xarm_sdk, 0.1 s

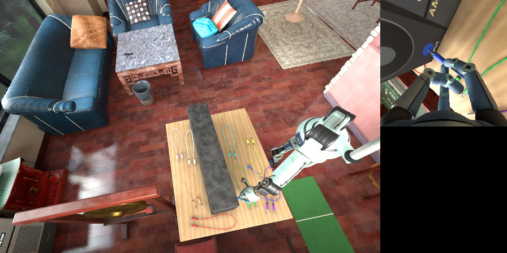R 677 288 62, 51 0 -86, -86 5 -51, 13, tips 0 27 99, 8 5 147, -5 6 146. Base. Camera 918 402 1254, -2 -51 -86, -98 20 -9
arm.set_servo_cartesian([676.5, 287.6, 62.3, -149.2, 1.4, -92.6])
arm.set_gripper_position(80)
arm.move_thumb(0.0, 27.5, 99.1)
arm.move_index(7.5, 4.6, 146.6)
arm.move_middle(-5.3, 5.7, 146.0)
base.move(0.0, 0.0, 0.0)

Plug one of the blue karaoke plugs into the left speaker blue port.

arm.set_servo_cartesian([682.4, 287.1, 62.5, -147.2, 1.3, -92.3])
arm.set_gripper_position(89)
arm.move_thumb(0.0, 28.5, 102.1)
arm.move_index(-6.5, 3.0, 139.3)
arm.move_middle(10.9, 2.4, 136.5)
